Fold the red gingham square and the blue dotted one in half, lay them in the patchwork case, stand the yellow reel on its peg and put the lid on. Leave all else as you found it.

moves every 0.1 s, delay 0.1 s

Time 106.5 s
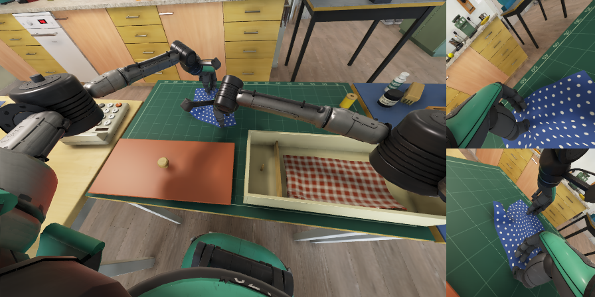C556 R493601348500600501484499599016t515532624i523564625m507563625r490540566l479539560e569548275 L479601398500600501463501407020t515471624i524436625m507436625r490460566l478461560e421543304

R503500496t501485502 L499500498
R506493497t500486502 L498493496i501497501
R509486497t499488500i500504500m500504500 L497486494t500503500i501494501m500497500
R513481498500502500500t499496499i500510500m500510500 L493482488500501500500t499508500i500492500m500491500
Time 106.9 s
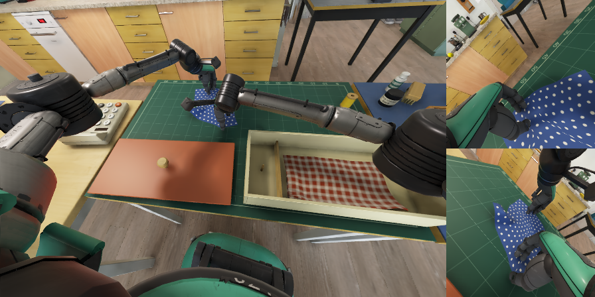C556 R494600346500600500484500599030t516519626i524564625m507564625r490540566l479539560e571548274 L479600397500600500463500407021t516471624i524434626m507436625r490460566l478461560e420542303

R515482499500504500500t500499499i499511500m499511500 L488483481t499511500i499491499m500488500
R518486501499505500500t500502499e508492499 L483488472
R519489502499506500500i500503500e508492499 L480492466
R521490503499507500500 L478494463499501500500
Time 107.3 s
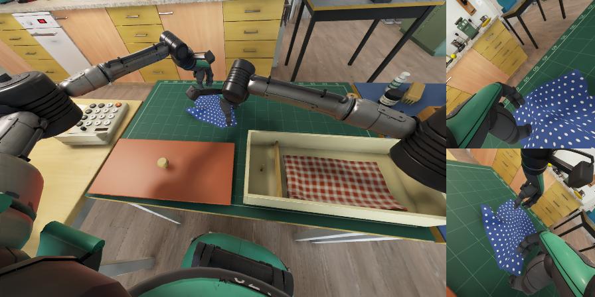C556 R500593347500600500488500599045t515516624i523575625m506575625r490540566l479539560e575545274 L475593390500600501462501407041t515481624i524425625m507425625r490460566l478461560e411539299

R521491502499507500500 L477495462
R519492502499507500500 L479495465499501500500
R516493501499506499500 L482497470e482494484
R511496501500504499500 L487499478
